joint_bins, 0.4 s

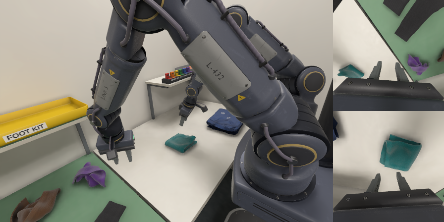R joints -42 59 -36 104 8 10 0, 526 -87 139, 37 -4 -93, -21 97 -12, 45. L joints 22 31 -1 100 -8 35 -59, 485 342 192, 20 -17 -97, 64 77 0, 38. Torso joints 551. Base. Camera 51 542 563, 63 -66 -41, -75 -66 -9

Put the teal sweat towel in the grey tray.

87 180 101 87 155 172 189 105 128 128 128 128 128 128 128 89 128 128 128 128
